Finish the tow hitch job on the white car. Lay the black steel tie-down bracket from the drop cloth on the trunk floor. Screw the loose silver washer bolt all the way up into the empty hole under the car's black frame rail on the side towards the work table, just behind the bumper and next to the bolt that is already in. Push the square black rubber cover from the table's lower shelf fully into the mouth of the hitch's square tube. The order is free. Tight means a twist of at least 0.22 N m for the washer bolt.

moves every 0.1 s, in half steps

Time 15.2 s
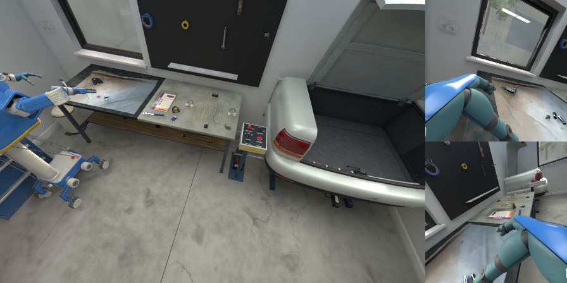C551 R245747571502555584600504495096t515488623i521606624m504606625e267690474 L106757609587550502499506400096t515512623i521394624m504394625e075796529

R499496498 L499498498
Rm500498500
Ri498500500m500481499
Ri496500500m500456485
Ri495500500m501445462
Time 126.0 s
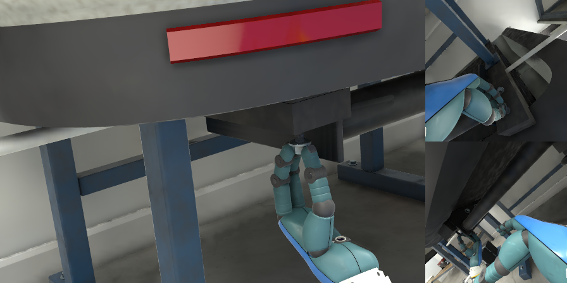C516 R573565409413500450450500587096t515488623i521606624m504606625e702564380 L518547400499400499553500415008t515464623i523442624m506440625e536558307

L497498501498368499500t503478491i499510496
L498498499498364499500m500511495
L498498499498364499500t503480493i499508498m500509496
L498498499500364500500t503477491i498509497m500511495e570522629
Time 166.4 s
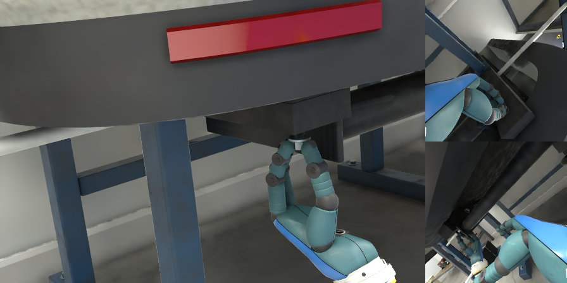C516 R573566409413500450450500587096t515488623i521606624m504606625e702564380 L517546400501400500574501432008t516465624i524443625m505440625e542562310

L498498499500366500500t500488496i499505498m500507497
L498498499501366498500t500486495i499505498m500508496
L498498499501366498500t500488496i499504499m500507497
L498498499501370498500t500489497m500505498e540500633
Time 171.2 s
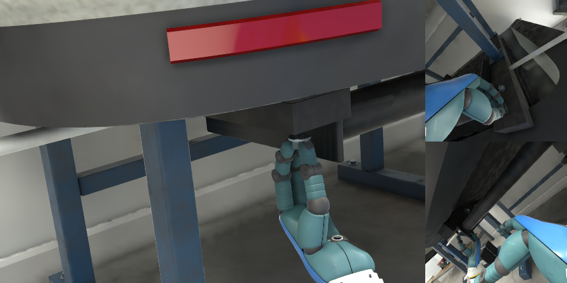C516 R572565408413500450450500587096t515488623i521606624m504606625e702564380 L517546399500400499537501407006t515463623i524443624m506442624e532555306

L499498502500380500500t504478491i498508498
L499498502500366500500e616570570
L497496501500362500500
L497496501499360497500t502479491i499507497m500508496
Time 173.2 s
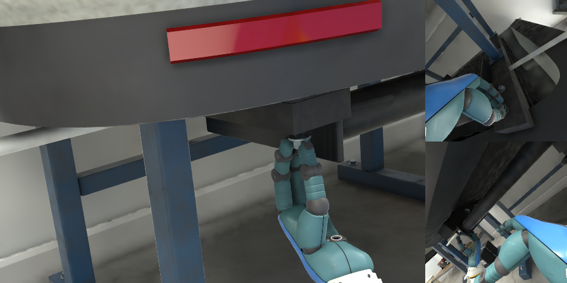C516 R572566409413500450450500587096t515488623i521606624m504606625e702564381 L517546400500400499537500407010t515466624i524440625m506441624e532555306

L502496501500382500500t501492498i499503499m500502499
L500496500500366500500t502482494i498508497m499507497
L499498502501364498500t502480492i499509497m499509496
L499498502501364498500t501480492i499509497m500509496
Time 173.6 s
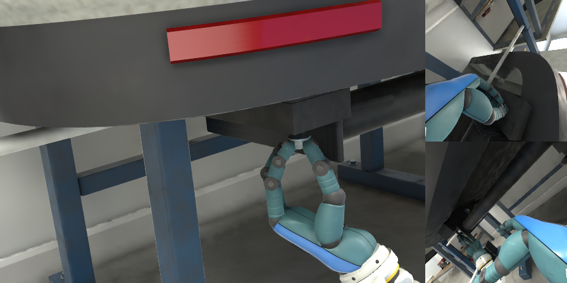C516 R573565409413500450450500587096t515488623i521606624m504606625e702564380 L517546400501400499594501466006t518464623i523443624m506443623e553568317

L497498501499366497500t500480492
L497498501501366498500t499481492m500508497e543502637
L497498501501398498500t499491497i499503499m499503499
L497498501501442498500t500500499i500498500m499499500
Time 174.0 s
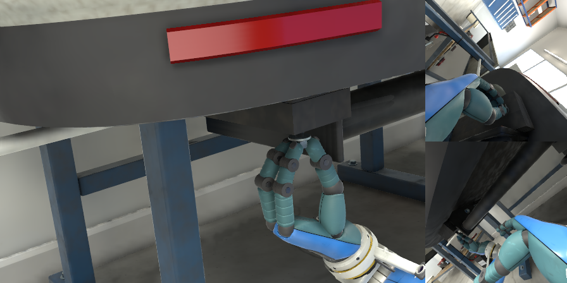C516 R573565409413500450450500587096t515488623i521606624m504606625e702564380 L517546400500400500592500540006t519464623i523443624m506443624e563570340

L498498499500514500500t499502500i500497500m500497500
L498498499502576501500t499501500
L501498498501618503500
L501496498502632501500
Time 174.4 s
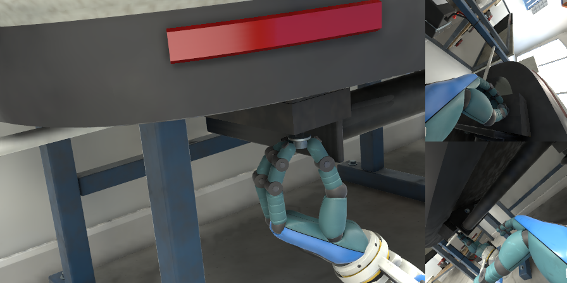C516 R573565409413500450450500587096t515488623i521606624m504606625e702564381 L517546400500400499600500493012t518467624i523441624m506440624e561571331

L503498499499636502500
L503498499499636502500t497501500i501498501m500499501
L501498498499636502500t498495499i500499501m500500501
L501498498499636502500t500486496i499504499m500504499
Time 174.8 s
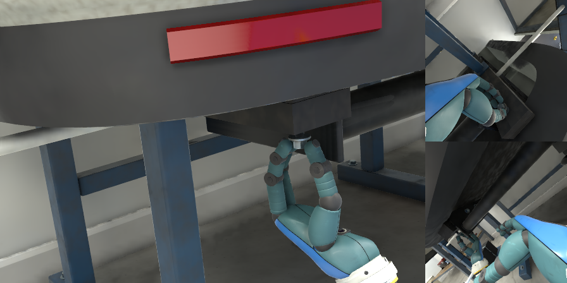C516 R572565409413500450450500587096t515488623i521606624m504606625e702564381 L517546400500400499559501419011t516466624i524439625m506440625e544563310

L499496497499604502500t502477492i498510497m500510496
L498496499499558502500t502478491i499510496
L499498502500486500500t504478491i498511496m500508496
L499498502500424500500
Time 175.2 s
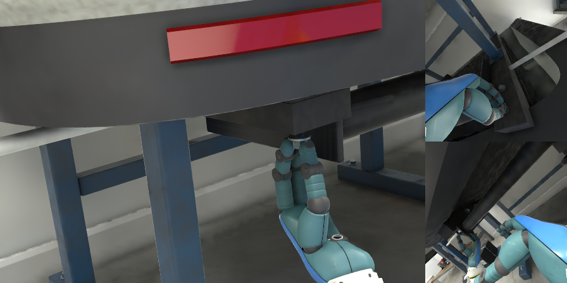C516 R573565408413500450450500587096t515488623i521606624m504606625e702564381 L518546400500400499537501407006t515463623i524441624m506443624e533555306

L499498502500380500500e606570542
Re497500492 L497496501500366500500
L497496501501362498500
L496498500501360498500
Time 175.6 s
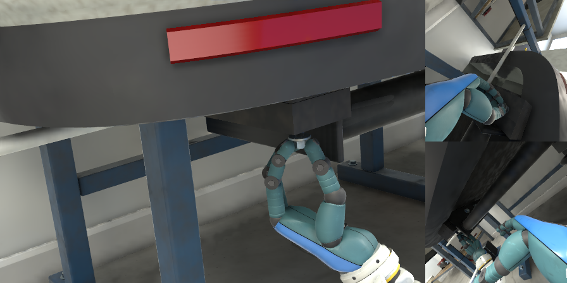C516 R573566409413500450450500587096t515488623i521606624m504606625e702564380 L518546400501400499594501465006t516463623i523441625m506444623e553568317

L496498498501362498500t502479491i499510496m499506497
L496498498499364497500
L496498498502398496500t502480492i498509497
L498498499502444496500
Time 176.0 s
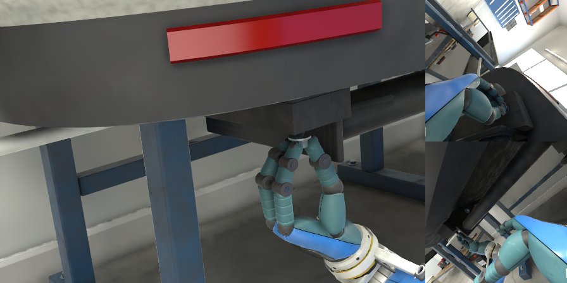C516 R573565409413499450450500587096t515488623i521606624m504606625e702564380 L517546400501400500593501538005t517463623i523442624m506445623e564570340

hold
Lt501480492i499508497m500504498
Lt500481492
Lt500481493
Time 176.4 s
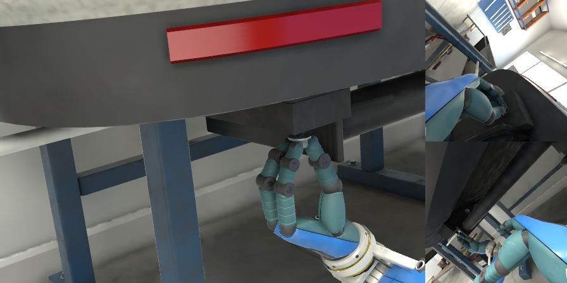C516 R573565409413499450450500587096t515488623i521606624m504606625e702564379 L517546400500400499591500541005t517463623i524442624m505445623e564570342

Lm500503499
hold
Lt500483494i498507498
Lt500484494i498506498m500503499
Lt500490496i499504498m500501499
L495498496498494499500t500498499i500501499m500500499
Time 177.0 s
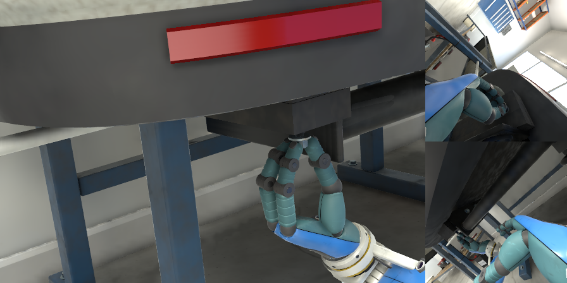C516 R573565409413500450450500587096t515488623i521606624m504606625e702564380 L517546400500400499591500541006t516464623i524441624m505444623e564570342

L495498496498506499500t500501500i501499500m500499500
L495498496500550500500t500503500i500497500m500496500
L497496497500596500500
L500496496500626500500i500499500e451496367
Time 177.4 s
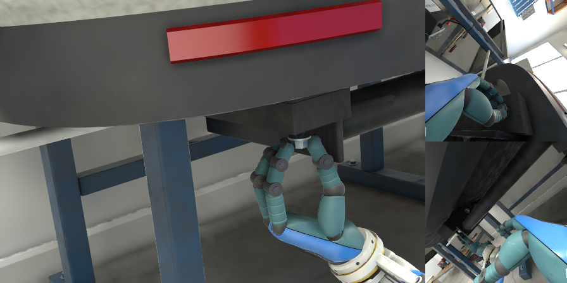C516 R573565409413499450450500587096t515488623i521606624m504606625e702564380 L517546400501400500600500504014t516469624i524439624m505441623e563571334

L503498497500634500500
L503500499500634500500
L503498499500634500500t499500500i500502501m501501502
L501498498500636500500t499502501
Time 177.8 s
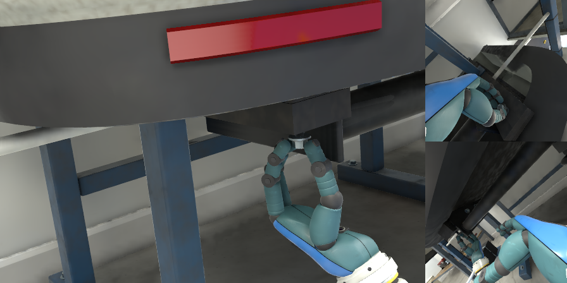C516 R572565409413500450450500587096t515488623i521606624m504606625e702564380 L517546400500400499568500426013t516468624i524440625m506441624e547565312

L501498498498622499500t499501501i500500501m501499502
L499496497497580501500t500492498i499502499m500501499
L501496498499524502500t501481495i499507498m499506497
L502496501502452501500t503475491i498511496m499511495
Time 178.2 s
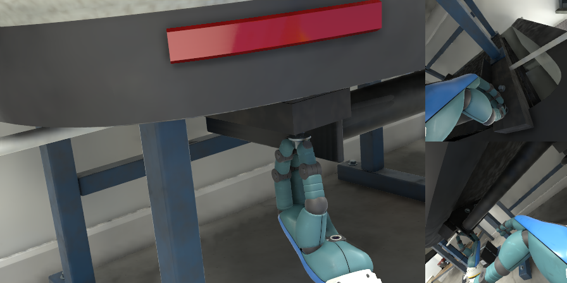C516 R572565409413500450450500587096t515488623i521606624m504606625e702564380 L517546399500400500531500405007t516464624i524442625m506442624e532554306

L501498503502400501500t502477491i498510496
L501498503500370500500i498510496m500510495
L499498502498362499500t500479491m500509496
L497498501499362497500t500480493i498509497m500508497
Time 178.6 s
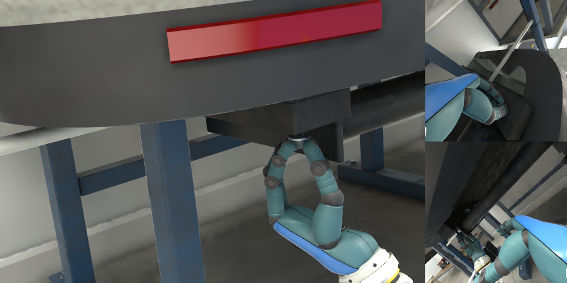C516 R573565409413500450450500587096t515488623i521606624m504606625e702564380 L517546400501400500590501456007t517464624i524443625m506443624e551567314

L497498501499362497500t499482493i498508497m500507497e582532625
L496498500499362497500t499483494i499507498m500505498
L497498501499376497500t499489497i500504499m500503499
L497498501502418496500t500497499i500501500m500501500
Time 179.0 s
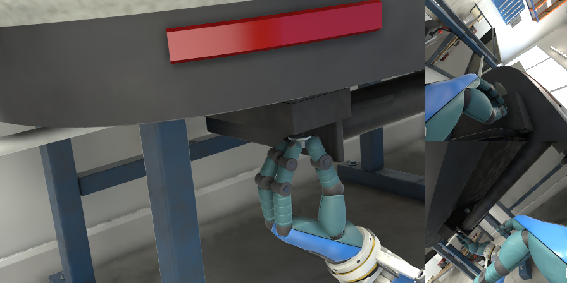C516 R573565409413500450450500587096t515488623i521606624m504606625e702564380 L517546400501400501594501535007t517466624i524443625m506444624e563570337

L497498501501474498500t500501500i500498500m500498500
L496496498501544498500t499503500i499496500m500496500
L499498497500598500500t500503500m500495500
L502498496501626498500
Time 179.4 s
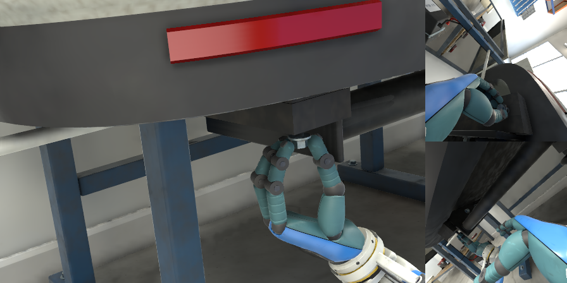C516 R573565409413500450450500587096t515488623i521606624m504606625e702564380 L517546400501400500600501504016t517470625i523439625m506440624e562571333

L503498499500634500500
L503498499500634500500t500500499m500499501
L501498498500634500500t498498500i501499500m500498501
L502498496500634500500t498491498i500503499m500502499
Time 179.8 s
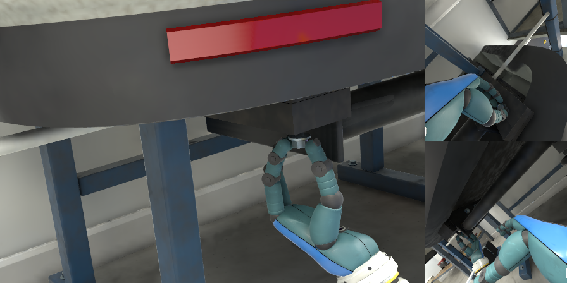C516 R572565409413500450450500587096t515488623i521606624m504606625e702564380 L517546400500400499568500426016t516469624i523438625m506438625e547565311

L501498498500622500500t498496500i501503500m500503500
L501498498500580500500t500496499i500501500m500502500
L500496500500522500500t501488496i499504499m500506498
L500496500499452502500t502480492i498508497m500510495
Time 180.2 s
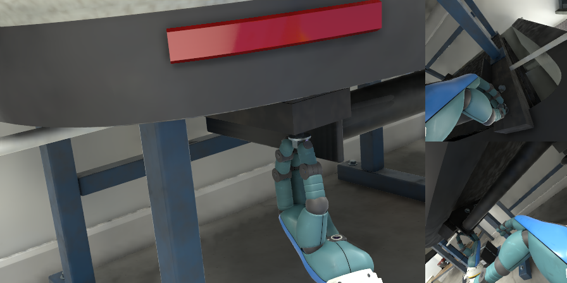C516 R572566409413500450450500587096t515488623i521606624m504606625e702564380 L517546400499400500532500405009t515465623i523442624m506439625e532555306

L500496500500400500500t502486495i499505498m500508496
L500496500500372500500t501485495i500505498m499509496e613572557
L499496502500366500500m499510496
L497496501500366500500t501484494
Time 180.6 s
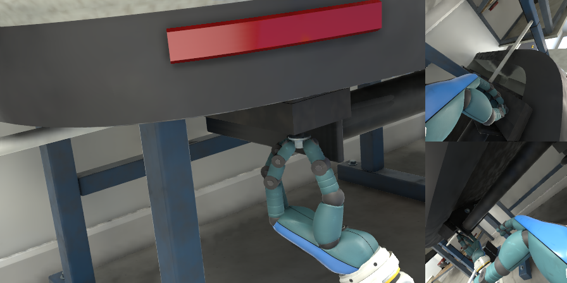C516 R573565409413500450450500587096t515488623i521606624m504606625e702564380 L517546400500400500590500457008t516465624i524444624m506440625e551567314

L497496501500364500500t501481493i499505499m500510496
L497496501501366498500t502478491i499505498m500511495
L497498501501378498500t501485495i499503499m500507497
L497498501501420498500t500497499i500501499m500499500
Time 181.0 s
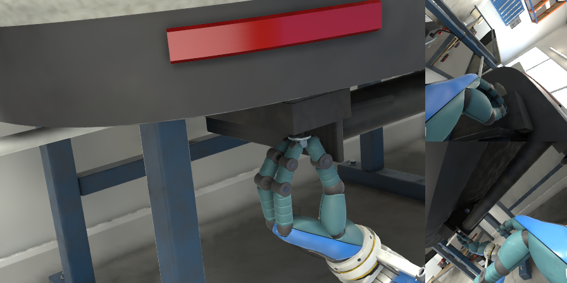C516 R573565409413500450450500587096t515488623i521606624m504606625e702564380 L517546400500400500593500537007t517465624i523444624m506443624e564570338

L498498499500476500500t499502500i500499500m500495501
L496496498500548500500t498502500i500498500m500494501
L498496499501600503500m500496501
L501496498502630501500
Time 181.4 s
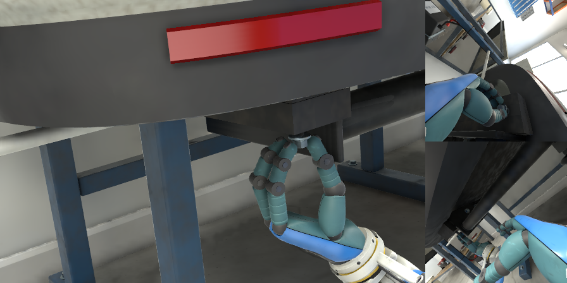C516 R573565409413500450450500587096t515488623i521606624m504606625e702564380 L517546400500400500600500505014t516468624i524442624m506438625e563571334

L503496499502636501500
L503498499500638500500
L503498499499636502500t500499500i500496501m501499500
L501498498499636502500t500492498i500499500m500503499
